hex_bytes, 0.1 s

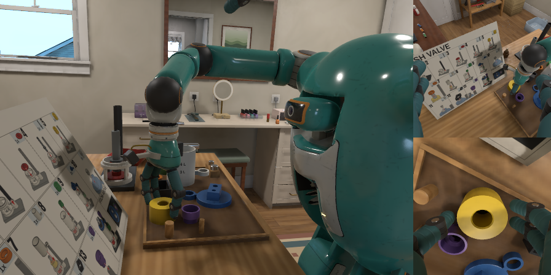R -81 288 576, 0 100 0, -66 0 76, 66, tips 0 -42 146, 12 41 147, -12 41 146. L 3 -93 364, -77 56 32, 41 4 91, 126, tips 0 75 145, 12 -74 147, -12 -74 147. Base. Camera 333, 1 23 97, 100 -5 0

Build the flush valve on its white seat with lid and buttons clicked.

803803809800800800798800800800800800800800800800800800800800800800000800800800800800800800800800800800800
